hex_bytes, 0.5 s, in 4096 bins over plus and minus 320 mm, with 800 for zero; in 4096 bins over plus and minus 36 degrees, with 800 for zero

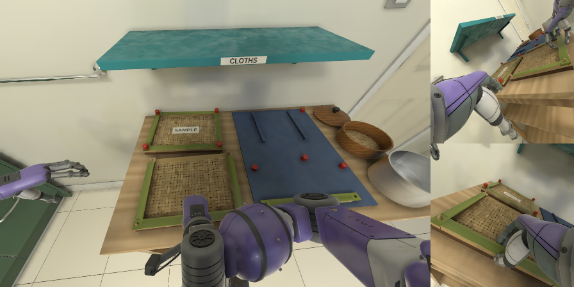R -76 479 111, -17 99 2, -10 -3 99, 25, tips 15 25 125, 24 65 125, 7 65 125, -10 43 56. L -453 427 187, 24 94 25, -65 34 -68, 92, tips 15 7 125, 21 -100 126, 4 -100 125, -12 -101 122. Base. Head -5 50. Camera 515, 0 76 64, 100 0 0

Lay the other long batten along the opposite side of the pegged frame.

5EE9FE6C78007FB81F9278017C77FF80083580080083B8008007F182F8008008008008008000A4800800800800800800800800800800800800800800800800800
